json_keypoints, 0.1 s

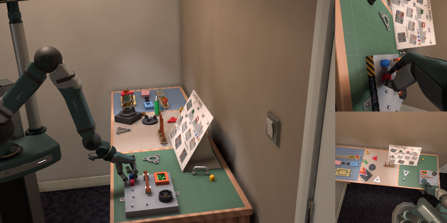R 348 392 50, 49 -1 -87, 4 100 0, 7, tips 15 31 123, 17 61 125, 6 45 63. Base. Camera 1480 -304 867, -73 58 -36, 64 77 -4
{"arm": {"points": [289.7, 394.1, 154.6, 347.7, 378.8, 49.8, 348.7, 405.8, 49.9], "thumb": [14.6, 30.7, 123.5], "index": [16.5, 60.7, 124.5], "middle": [6.3, 44.8, 62.9]}, "base": [0.0, 0.0, 0.000]}

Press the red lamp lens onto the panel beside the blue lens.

{"arm": {"points": [290.6, 393.6, 156.0, 348.7, 381.8, 51.2, 349.5, 401.8, 51.3], "thumb": [15.1, 39.3, 121.0], "index": [17.5, 52.2, 122.0], "middle": [6.3, 44.9, 63.3]}, "base": [-0.2, 0.0, 0.001]}
